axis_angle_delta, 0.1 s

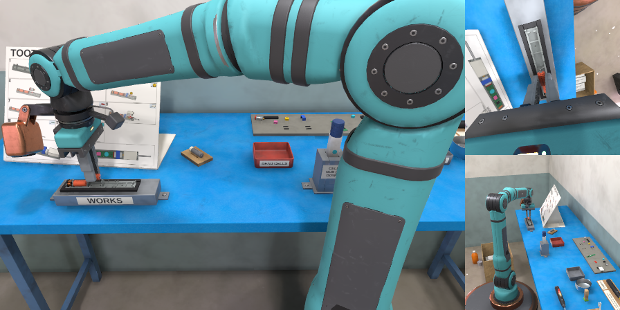R 308 478 68, 0 0 -100, -100 -2 0, 13. Camera -250 168 460, 85 1 -53, 1 -100 0

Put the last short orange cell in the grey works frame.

position: 0.0 0.0 -0.6; gripper: 0.0
